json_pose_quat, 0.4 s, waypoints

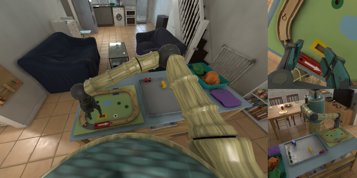R 402 305 87, 0 1 -100, 56 -83 -1, 56. Base. Camera 129 7 662, 68 6 -74, 9 -100 0
{"arm": {"position": [0.402, 0.305, 0.087], "rotation": [0.004, -0.956, -0.294, -0.002], "gripper": 0.056}, "base": [0.000, 0.000, 0.000]}

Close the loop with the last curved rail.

{"arm": {"position": [0.448, 0.145, 0.096], "rotation": [0.000, -0.971, -0.237, 0.000]}}
